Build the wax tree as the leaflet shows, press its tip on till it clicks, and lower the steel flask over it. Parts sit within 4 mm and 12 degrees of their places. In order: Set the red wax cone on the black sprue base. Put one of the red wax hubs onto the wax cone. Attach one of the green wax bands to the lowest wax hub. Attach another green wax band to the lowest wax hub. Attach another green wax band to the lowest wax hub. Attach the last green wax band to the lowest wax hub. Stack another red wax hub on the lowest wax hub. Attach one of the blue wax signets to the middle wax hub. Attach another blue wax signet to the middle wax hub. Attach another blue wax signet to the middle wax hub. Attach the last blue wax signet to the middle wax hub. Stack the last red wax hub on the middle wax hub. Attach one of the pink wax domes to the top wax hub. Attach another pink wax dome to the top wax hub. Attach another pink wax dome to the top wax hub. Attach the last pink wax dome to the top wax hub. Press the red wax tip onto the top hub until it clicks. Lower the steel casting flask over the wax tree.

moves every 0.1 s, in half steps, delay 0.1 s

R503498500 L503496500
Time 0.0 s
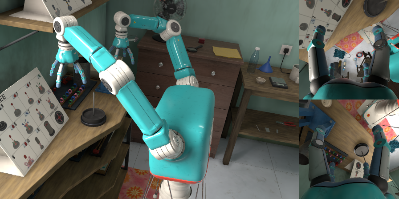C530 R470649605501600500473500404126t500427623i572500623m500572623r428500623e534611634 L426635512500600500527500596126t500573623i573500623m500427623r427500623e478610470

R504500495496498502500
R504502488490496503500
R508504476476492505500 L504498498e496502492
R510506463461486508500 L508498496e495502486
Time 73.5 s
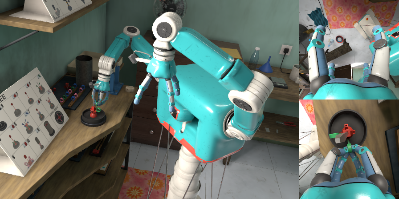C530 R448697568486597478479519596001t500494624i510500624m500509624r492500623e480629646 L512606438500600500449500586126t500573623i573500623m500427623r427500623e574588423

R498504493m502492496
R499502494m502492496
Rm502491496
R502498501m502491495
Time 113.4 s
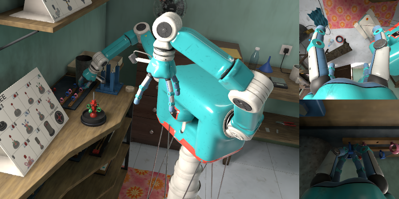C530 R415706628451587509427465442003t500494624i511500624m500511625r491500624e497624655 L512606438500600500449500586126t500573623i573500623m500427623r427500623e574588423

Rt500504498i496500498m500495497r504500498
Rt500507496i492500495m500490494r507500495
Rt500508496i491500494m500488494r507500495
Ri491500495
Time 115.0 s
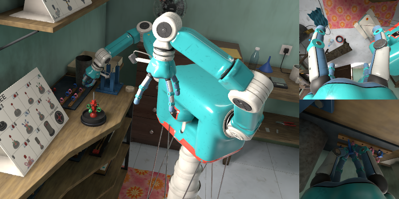C530 R425696618456589511455488412001t500495624i509500623m500509624r493500623e500622655 L512606438500600500449500586126t500573623i573500623m500427623r427500623e574588423

R547472430535434484500
R545474426534434481500
R546474422533434480500
R547474418531434478500
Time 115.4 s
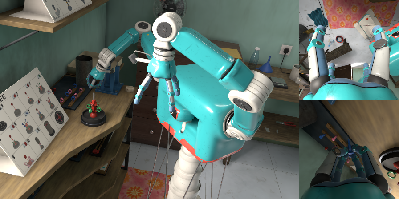C530 R435691601462592513504516401001t500494624i510500623m500509624r493500623e494623653 L512606438500600500449500586126t500573623i573500623m500427623r427500623e574588423

R547474418531432478500
R540476420528432479500
R544478421526434479500e427510450
R555476416526432479500
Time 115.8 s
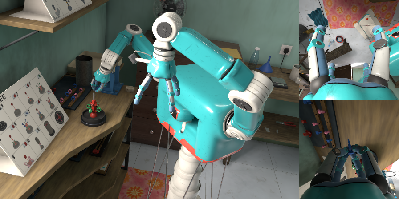C530 R445686583470594516555531422001t500494624i509500623m500509624r493500623e478626644 L512606438500600500449500586126t500573623i573500623m500427623r427500623e574588423

R558478416524430481500
R549486422522430481500
R531490428520430483500
R516492435522430484500e451502426
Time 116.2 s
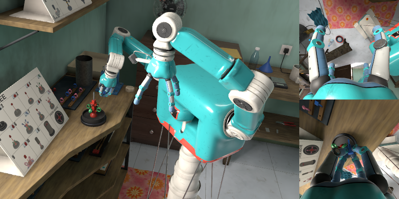C530 R455683565474595518590530469001t500494624i510500623m500509624r493500623e463628628 L512606438500600500449500586126t500573623i573500623m500427623r427500623e574588423

R504498441519432484500i493500497
R495502446516436485500
R492506461513450490500
R492510481506470495500
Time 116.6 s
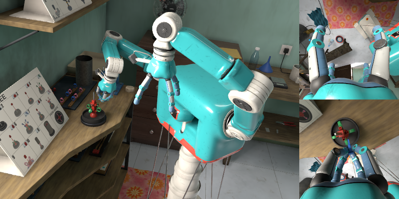C530 R455683555476595519597522512001t500495623i509500623m500509624r493500623e457629617 L512606438500600500449500586126t500573623i573500623m500427623r427500623e574588423

R493508492502486497500i493500496
R497502500
hold
R502498501
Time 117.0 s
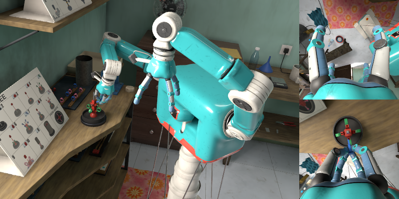C530 R453685553476595518595519522001t500495623i509500623m500509624r494500623e456630615 L512606438500600500449500586126t500573623i573500623m500427623r427500623e574588423

hold
hold
hold
hold
R502500501500500497500m500493497
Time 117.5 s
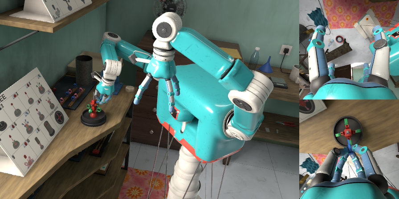C530 R453685553476595518596520522001t500495623i509500623m500509624r494500623e456630615 L512606438500600500449500586126t500573623i573500623m500427623r427500623e574588423

R502504501499502492500
R502506501498504489500
R502504501497504490500
R502502501498502493500
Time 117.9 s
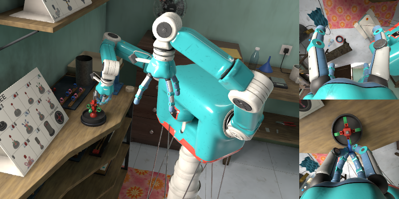C530 R454687553482597518597514520001t500495623i509500623m500509624r494500623e456631616 L512606438500600500449500586126t500573623i573500623m500427623r427500623e574588423

R499502502
hold
R498502503
R498504503
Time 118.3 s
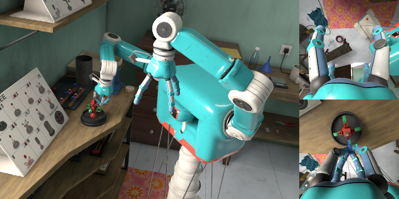C530 R453687553485597517597512520001t500495623i509500623m500509624r494500623e456632616 L512606438500600500449500586126t500573623i573500623m500427623r427500623e574588423

R495504504
R495504504
R495504504
R495504504
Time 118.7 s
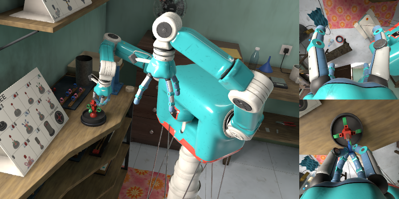C530 R452689554485597517597512520001t500495623i509500623m500509624r494500623e456632617 L512606438500600500449500586126t500573623i573500623m500427623r427500623e574588423

hold
R502498501
Rm500492496r506501497
hold
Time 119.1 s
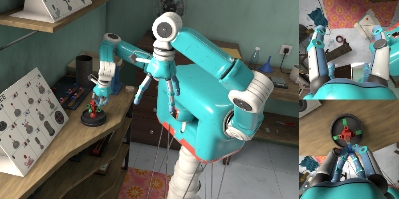C530 R452689554485597517597512520001t500495623i509500623m500509624r494500623e456633617 L512606438500600500449500586126t500573623i573500623m500427623r427500623e574588423

hold
Rt500505497i493500497r505501497
Rr505501497
Ri494500497m500493496r505501497
Rt500502499i497500499m500497499r502500499
Rt500499500i501500500m500501500r501500500
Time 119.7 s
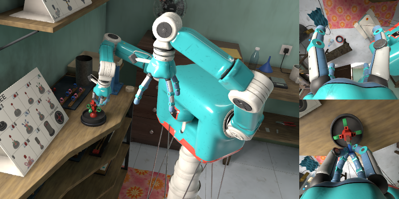C530 R452689554485597517597512520001t500495623i510500623m500510624r494500623e456633617 L512606438500600500449500586126t500573623i573500623m500427623r427500623e574588423

Rt500498500i502500500m500502500r499500500
Rt500497500i503500500m500503500r497500500
Rt500496500i504500500m500504500r496500500
Rt500490500i511500500m500508499r491500500
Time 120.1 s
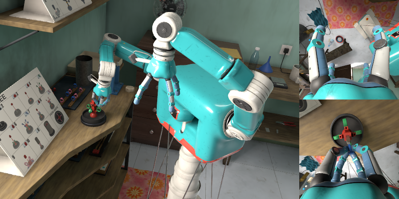C530 R452689554485597517597512520007t500492623i512500623m500513624r491500623e456633617 L512606438500600500449500586126t500573623i573500623m500427623r427500623e574588423

Rt500488500i516500500m500509499r489500500
Ri510500500m500507499
Ri502500500m500504500r494500500
Rt500498500
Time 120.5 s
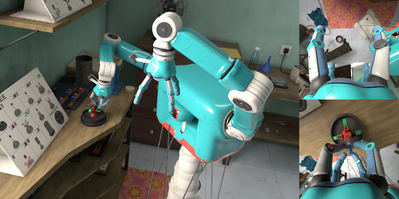C530 R452690554485597517597512520026t500481623i524500623m500520623r482500623e456633617 L512606438500600500449500586126t500573623i573500623m500427623r427500623e574588423

hold
hold
R504484498t500494500i505500500m500506500r493500500
R504468495500502500500t500493500i506500501m500507500r492500501
R500454493496516505500
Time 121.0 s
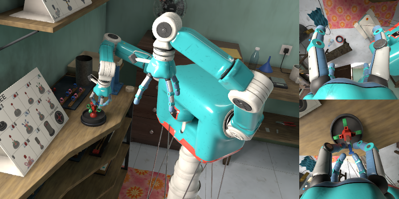C530 R452687554485597517597512520033t500477623i523500623m500523623r477500623e456631617 L512606438500600500449500586126t500573623i573500623m500427623r427500623e574588423

R493444492493534510500r497500500
R482440494489552514500
R474442498487564518500i501500500
R467452508483570520500
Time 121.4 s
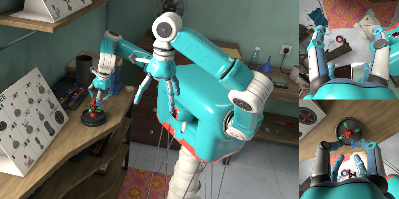C530 R449676552481597516597521489041t500473623i527500623m500528623r473500623e457627616 L512606438500600500449500586126t500573623i573500623m500427623r427500623e574588423

R461464516483572520500
R456478525481572518500
R453492532480570520500
R456510539477570520500e521500538
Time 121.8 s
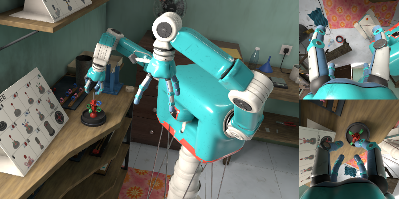C530 R439670556476596515573528437041t500473623i528500623m500528623r473500623e460626621 L512606438500600500449500586126t500573623i573500623m500427623r427500623e574588423

R460524543477570520500
R464532545476570519500
R464538551476568519500
R466542555473566520500
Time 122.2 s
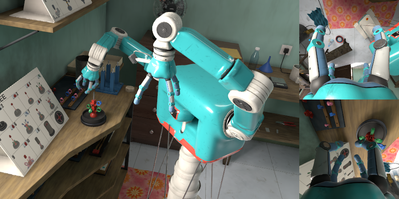C530 R430676566469594513526521406041t500473623i528500623m500528623r473500623e465628630 L512606438500600500449500586126t500573623i573500623m500427623r427500623e574588423

R468548556472568521500
R468550556470568520500
R468550553467566520500
R468546553467566520500
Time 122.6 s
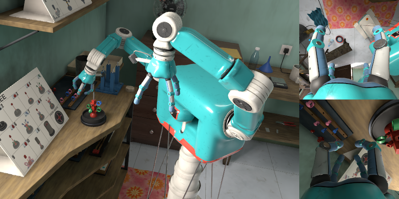C530 R422687578461591511473500404041t500473623i528500623m500528623r473500623e472630639 L512606438500600500449500586126t500573623i573500623m500427623r427500623e574588423

R468542553467564518500
R468538549467560518500
R472534544469552514500
R479528532477536510500
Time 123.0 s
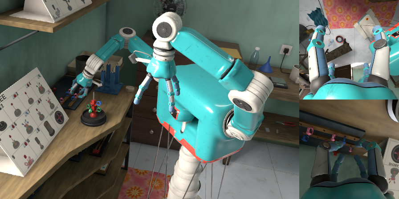C530 R415697589453588509435473429041t500473623i528500623m500528623r473500623e477631644 L512606438500600500449500586126t500573623i573500623m500427623r427500623e574588423

R487518518488520506500
R494508505
hold
R502498501
